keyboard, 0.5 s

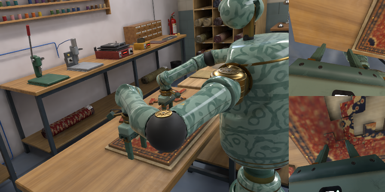R 63 615 1280, 0 100 0, -58 0 -81, 54. L -84 498 764, 1 100 0, 58 0 81, 69. Base. Camera 1511, -4 36 93, 99 12 0

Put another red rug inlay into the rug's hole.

R> z15
